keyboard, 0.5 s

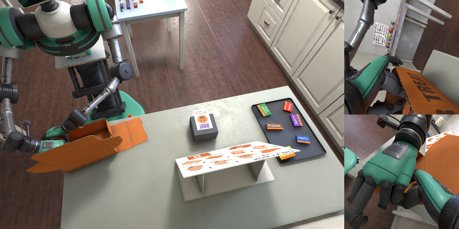R -549 879 326, -2 100 -4, 98 3 21, 24, tips 16 19 125, 24 57 125, 6 59 125, -10 40 66, -21 39 60. L -599 883 365, -26 81 -52, 96 22 -14, 85, tips 14 3 125, 24 -97 125, 6 -97 125, -10 -41 67, -22 -39 60. Base. Camera 927, -3 86 52, 100 4 0

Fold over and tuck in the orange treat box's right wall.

R> a5 f1 s4 x10 thumb -1 -1 1 index -1 -4 0 middle 0 -7 0 L> x16 thumb 0 3 1 ring 0 1 -2
